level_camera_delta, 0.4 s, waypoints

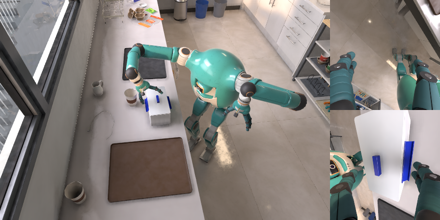R -90 1044 1039, 45 89 6, -88 46 -14, 124, tips 0 -71 146, 12 70 147, -12 70 147. L 391 960 770, 0 100 0, -77 0 63, 126, tips 0 75 145, 12 -74 147, -12 -74 147. Base. Camera 2025, 0 75 66, 100 0 0

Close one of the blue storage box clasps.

R489516498503500481499t500501500i500500500m500500500 L500500500500500500500 B500500500
